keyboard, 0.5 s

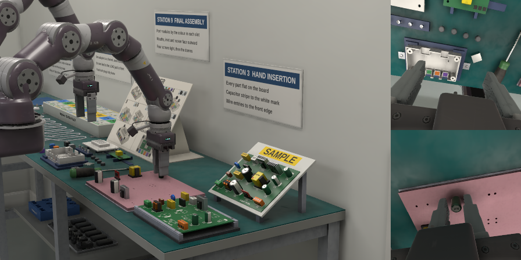R -112 532 1930, 0 100 0, 51 0 -86, 26. L -374 401 2162, 0 100 0, 51 0 -86, 94. Base. Camera 555, 0 21 98, 100 1 0

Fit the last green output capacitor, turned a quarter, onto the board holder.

R> r14 s1 x16
